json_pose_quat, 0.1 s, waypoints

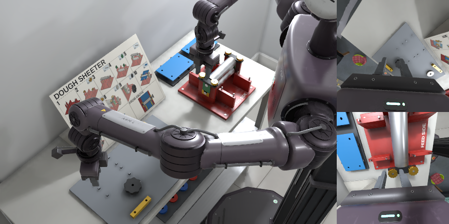R 361 -302 144, -1 0 -100, -85 53 1, 36. L 626 235 186, 0 0 -100, 19 -98 0, 36. Base. Camera 307 768 1206, 11 -62 -77, -98 -17 0
{"right": {"position": [0.361, -0.302, 0.144], "rotation": [0.002, 0.485, -0.875, -0.003], "gripper": 0.036}, "left": {"position": [0.626, 0.235, 0.186], "rotation": [0.001, -0.995, -0.097, -0.001], "gripper": 0.036}, "base": [0.000, 0.000, 0.000]}

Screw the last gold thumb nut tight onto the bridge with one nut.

{"right": {"rotation": [0.003, 0.744, -0.668, -0.004]}, "left": {"rotation": [0.001, -0.996, -0.089, -0.002]}}
